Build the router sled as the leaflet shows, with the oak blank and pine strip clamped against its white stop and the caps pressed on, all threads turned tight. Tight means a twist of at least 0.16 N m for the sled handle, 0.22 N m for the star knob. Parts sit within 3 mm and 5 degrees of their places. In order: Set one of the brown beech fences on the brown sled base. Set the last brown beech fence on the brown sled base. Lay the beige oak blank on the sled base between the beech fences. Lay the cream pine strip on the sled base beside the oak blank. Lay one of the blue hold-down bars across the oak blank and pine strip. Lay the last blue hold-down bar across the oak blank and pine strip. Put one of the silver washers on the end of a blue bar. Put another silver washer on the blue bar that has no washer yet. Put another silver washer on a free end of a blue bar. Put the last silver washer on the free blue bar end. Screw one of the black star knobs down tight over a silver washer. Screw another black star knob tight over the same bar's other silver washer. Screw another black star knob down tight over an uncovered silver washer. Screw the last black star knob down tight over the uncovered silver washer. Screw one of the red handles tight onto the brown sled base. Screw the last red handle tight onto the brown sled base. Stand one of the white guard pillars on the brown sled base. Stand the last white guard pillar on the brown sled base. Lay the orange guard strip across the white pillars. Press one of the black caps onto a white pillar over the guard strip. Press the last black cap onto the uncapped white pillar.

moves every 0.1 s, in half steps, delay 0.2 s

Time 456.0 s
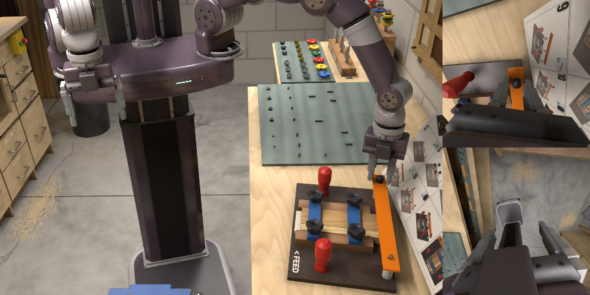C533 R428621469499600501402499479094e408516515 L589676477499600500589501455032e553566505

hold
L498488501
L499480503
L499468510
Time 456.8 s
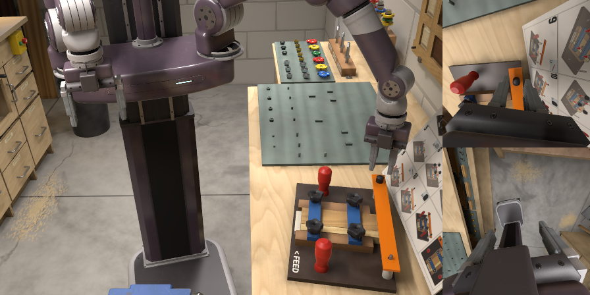C533 R428621469499600501402499479094e408516515 L591668482499600500589501455038e552559509

L528494597
L531500599501504497500
L534504600502504499500
L536508599502504499500
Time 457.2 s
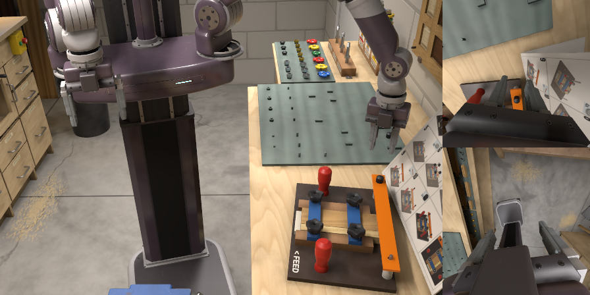C533 R428621469499600501402499479094e408516515 L597666501500600499588500452038e556555520

L539512597502504499500
L542514598502504499500
L544516597502504499500
L546518593502504499500
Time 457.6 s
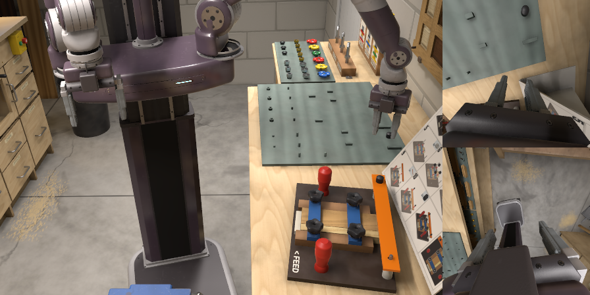C533 R428621469499600501402500479094e408516515 L606669522499600500586500450038e562558533

L549520589502504499500
L546520580501504497500
L540518569
L527512549502502499500
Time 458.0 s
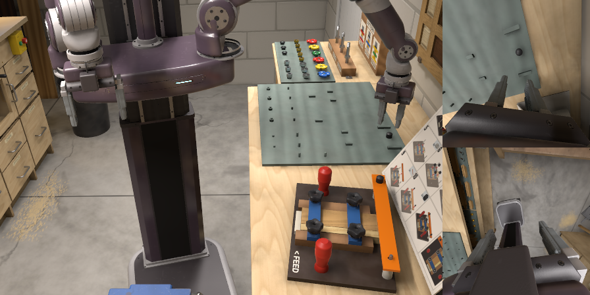C533 R428621469499600501402500479094e408516515 L616674541500600500585500447038e568566545

L516508530
L509502513
hold
L498498501
